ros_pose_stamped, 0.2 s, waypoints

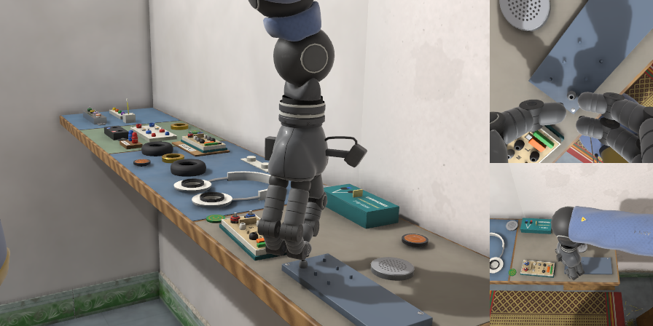R 592 50 36, 0 1 -100, -50 -87 -1, 12, tips 0 -18 159, 15 16 160, -15 17 160. Camera 473 -696 361, 6 96 -26, 100 -6 0
pose: {position: {x: 0.5918, y: 0.0501, z: 0.0362}, orientation: {x: -0.966, y: 0.259, z: 0.003, w: 0.004}}
gripper: {position: 0.0116}
thumb: {thumb_x: 0.0000, thumb_y: -0.0176, thumb_z: 0.1588}
index: {index_x: 0.0152, index_y: 0.0164, index_z: 0.1598}
middle: {middle_x: -0.0152, middle_y: 0.0166, middle_z: 0.1601}

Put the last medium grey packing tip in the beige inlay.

pose: {position: {x: 0.5918, y: 0.0517, z: 0.0182}, orientation: {x: -0.965, y: 0.263, z: 0.000, w: 0.003}}
gripper: {position: 0.0117}
thumb: {thumb_x: 0.0000, thumb_y: -0.0172, thumb_z: 0.1592}
index: {index_x: 0.0152, index_y: 0.0157, index_z: 0.1599}
middle: {middle_x: -0.0152, middle_y: 0.0167, middle_z: 0.1600}
